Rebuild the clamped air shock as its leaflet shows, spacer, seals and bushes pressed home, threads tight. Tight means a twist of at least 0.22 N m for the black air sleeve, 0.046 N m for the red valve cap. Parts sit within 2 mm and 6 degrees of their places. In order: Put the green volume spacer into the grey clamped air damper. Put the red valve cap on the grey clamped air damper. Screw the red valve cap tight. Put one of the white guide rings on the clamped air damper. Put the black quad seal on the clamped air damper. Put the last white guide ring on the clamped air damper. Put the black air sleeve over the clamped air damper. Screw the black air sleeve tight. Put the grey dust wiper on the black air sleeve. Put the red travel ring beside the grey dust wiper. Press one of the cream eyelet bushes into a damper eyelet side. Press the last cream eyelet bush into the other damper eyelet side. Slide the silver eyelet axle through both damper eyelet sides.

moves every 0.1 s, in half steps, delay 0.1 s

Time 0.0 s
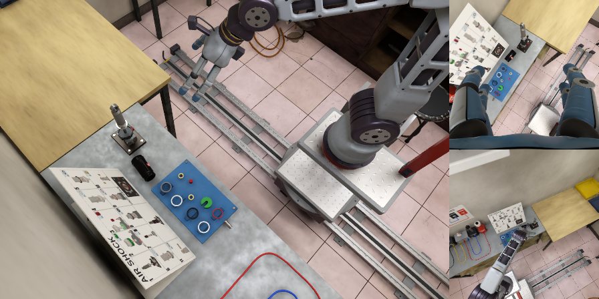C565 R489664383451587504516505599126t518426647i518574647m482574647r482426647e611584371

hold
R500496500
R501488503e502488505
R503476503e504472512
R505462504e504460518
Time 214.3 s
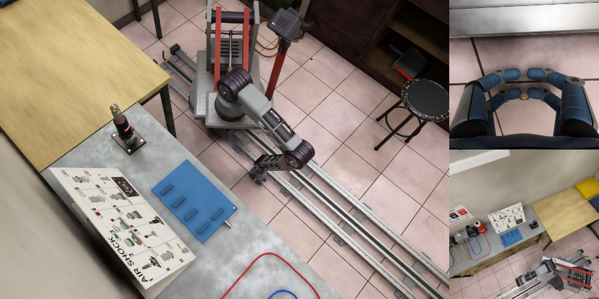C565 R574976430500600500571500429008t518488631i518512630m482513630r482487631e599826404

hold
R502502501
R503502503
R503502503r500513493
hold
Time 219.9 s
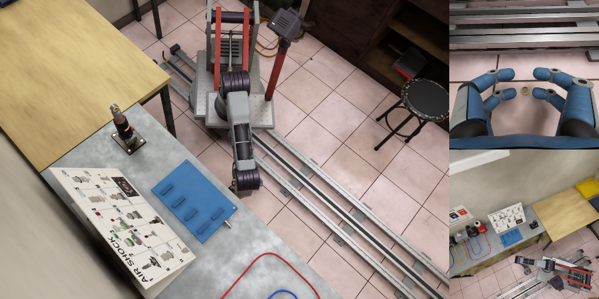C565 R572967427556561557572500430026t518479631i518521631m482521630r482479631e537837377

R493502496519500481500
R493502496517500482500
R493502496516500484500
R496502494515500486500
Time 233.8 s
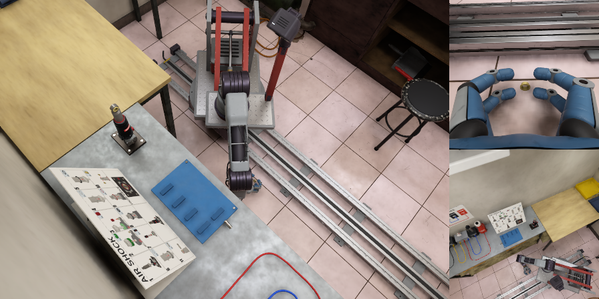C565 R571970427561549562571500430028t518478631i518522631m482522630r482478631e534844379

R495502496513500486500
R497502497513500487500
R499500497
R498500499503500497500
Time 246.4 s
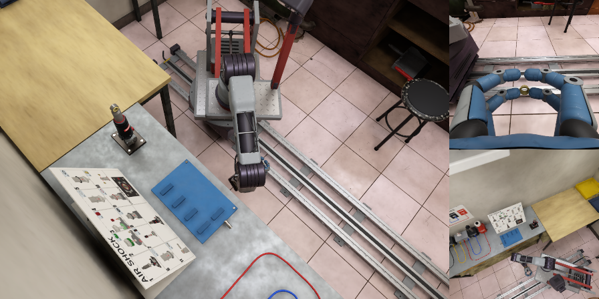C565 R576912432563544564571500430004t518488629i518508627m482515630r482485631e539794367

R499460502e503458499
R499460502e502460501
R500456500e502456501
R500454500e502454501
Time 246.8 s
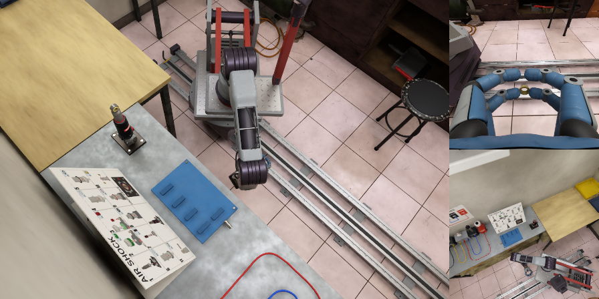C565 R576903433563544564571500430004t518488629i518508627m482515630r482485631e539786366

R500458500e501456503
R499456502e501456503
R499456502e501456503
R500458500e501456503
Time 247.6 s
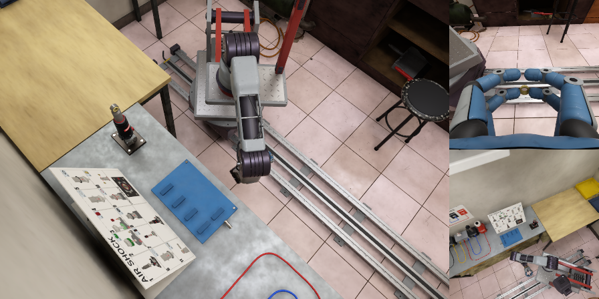C565 R576885433563544564571500430004t518488629i518508627m482515630r482485631e539768368

R500454500e500452506
R500458500e499456508
R499460502e499456508
R500458500e499456508
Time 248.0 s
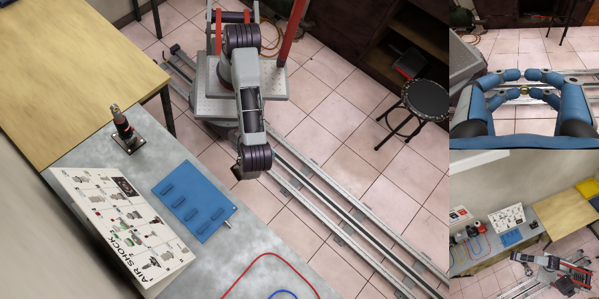C565 R575875433563544564571500430004t518488629i518508627m482515630r482485631e538756369

R500460500e499456508
R500460500e501456511
R499458502e500454513
R500454500e500452513
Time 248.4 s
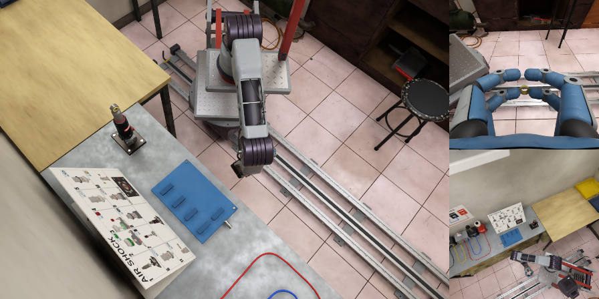C565 R575867433563544564571500430004t518488629i518508627m482515630r482485631e538747372

R500456500e500452513
R501460498e499454515
R500464500e499460516
R500468500e498464518
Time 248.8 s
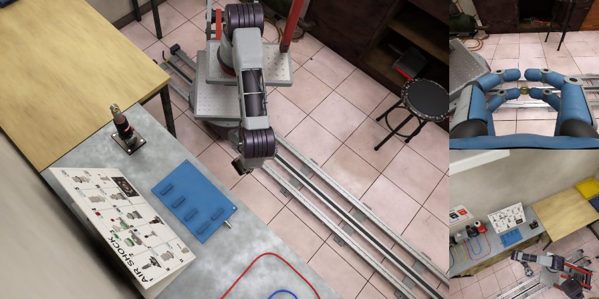C565 R576859433563544564571500430004t518488629i518508627m482515630r482485631e538740374

R500476500e499472516
R501482498e499478510
R499490497e499486504
hold
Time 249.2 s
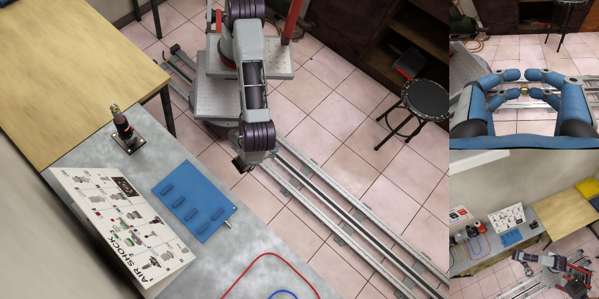C565 R576854433563544564571500430004t518488629i518508627m482515630r482485631e537734377

R500498500
hold
hold
R503468492500502500500
R505434485500506500500
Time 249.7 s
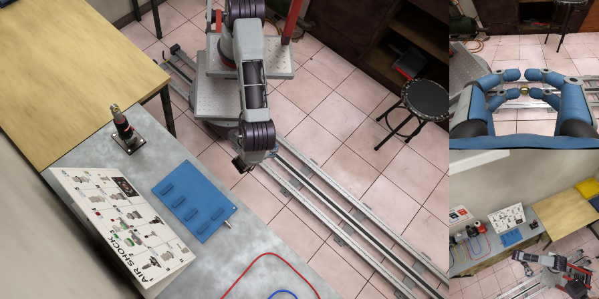C565 R576854433563544564571500430004t518488629i518508627m482515630r482485631e537733377

R508408477500508500500
R510396476501510498500
R511388474501510498500
R509388474501510498500
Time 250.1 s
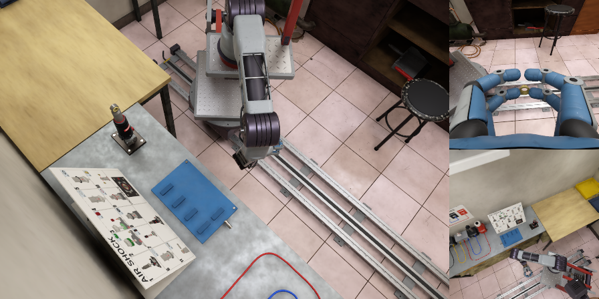C565 R578831427568544559566500425004t518488629i518508627m482515630r482485631e536711372

R509390474503510499500
R509390474503510497500
R509388474503510497500
R505388474501512496500
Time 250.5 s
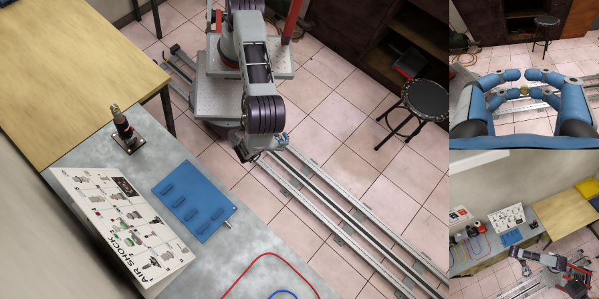C565 R580808421572543554560500420004t518488629i518508627m482515630r482485631e535688372

R498390474501514496500
R492390474501514496500
R485390476501516496500
R478392478501518496500
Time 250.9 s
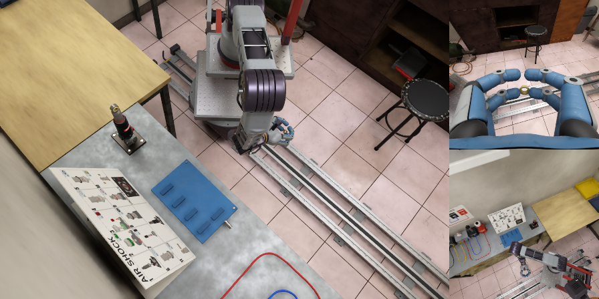C565 R579785415579541546551499414004t518488629i518508627m482515630r482485631e529665377

R467394478504520495500
R461394478504520495500
R455398478502522494500
R450400481500524494500
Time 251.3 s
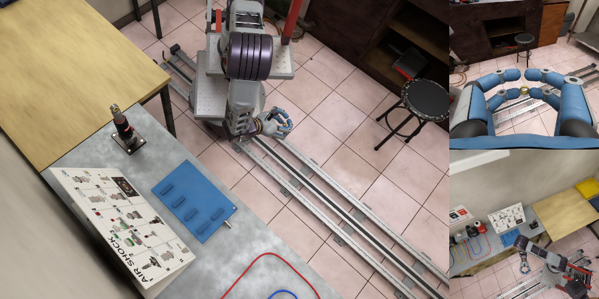C565 R572765411585539536539499408004t518488629i518508627m482515630r482485631e520649385

R441404482503524492500
R436408484503524492500
R431412485502526494500
R426414487500528494500
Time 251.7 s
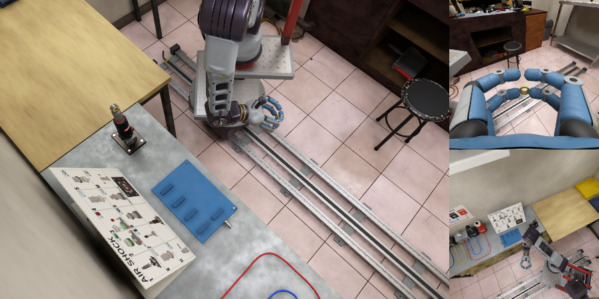C565 R560746407592535520522498402004t518488629i518508627m482515630r482485631e506631399

R421418490501526492500
R416424492501526492500
R412430497501526492500
R406438502501526492500
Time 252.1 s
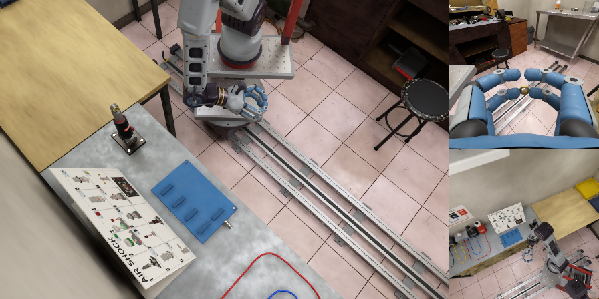C565 R543729404595531501502498400004t518488629i518508627m482515630r482485631e494618418

R403446507501526492500
R399452512501524492500
R395462517498522493500
R392470518498522493500
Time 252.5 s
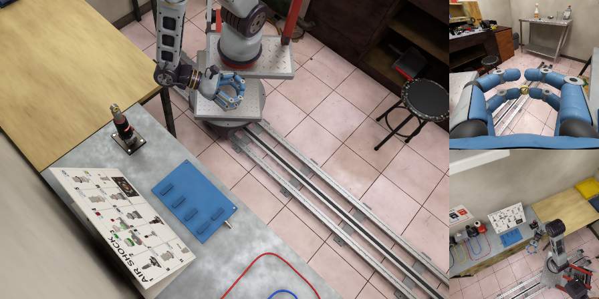C565 R523717405595525484484499401004t518488629i518508627m482515630r482485631e485612435

R391478522498520493500
R390486526499520491500
R390492530498518493500
R390494530498518493500
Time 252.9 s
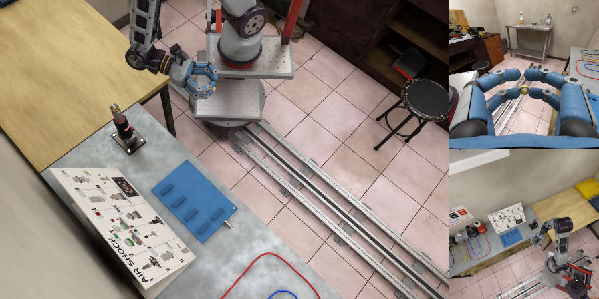C565 R500713410593520469468499405004t518488629i518508627m482515630r482485631e474612447

R390496530496518492500
R390498530496518492500
R392496531498516493500
R390496530498516493500
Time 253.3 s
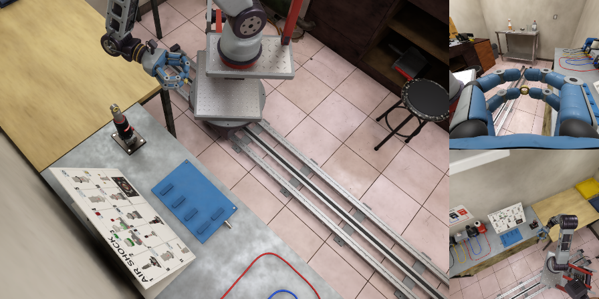C565 R477711416589515457456498410004t518488629i518508627m482515630r482485631e463617456

R390496530498518495500
R390498526496520494500
R392500514496520492500
R392506495496518492500
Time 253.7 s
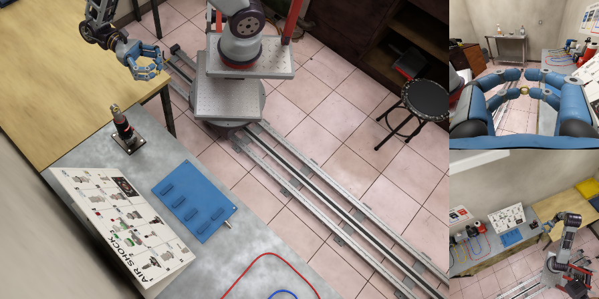C565 R453710421583510445445499417004t518488629i518508627m482515630r482485631e453624464

R399512468496516492500
R408518441494516492500
R423522423494514494500
R435524417496514494500
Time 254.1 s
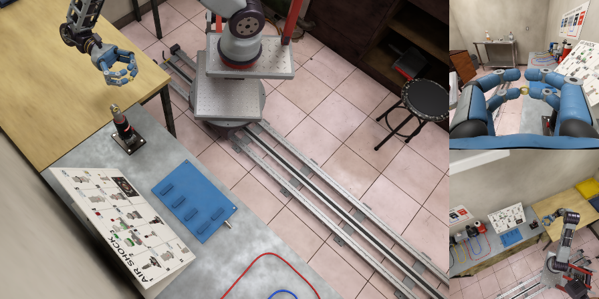C565 R433713413577503436436500423004t518488629i518508627m482515630r482485631e443634465

R451522428495512496500
R466516446497508497500
R483510469
hold
